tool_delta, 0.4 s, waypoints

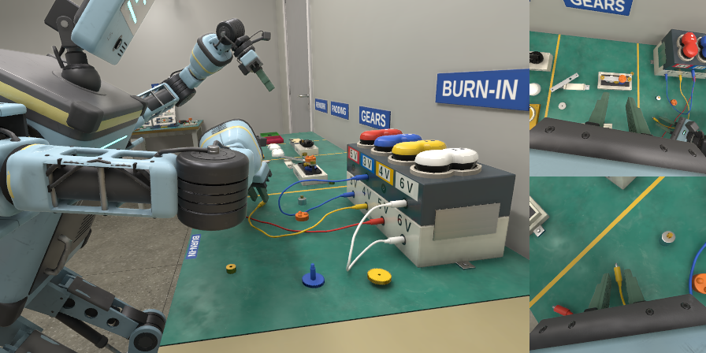R -38 301 813, 25 84 48, 89 0 -46, 25. L 17 17 1066, 54 84 -4, -7 0 -100, 31. Base. Camera 333, -2 29 96, 100 8 0

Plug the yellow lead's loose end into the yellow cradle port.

R501500508498500503500 L500500500 B500500500
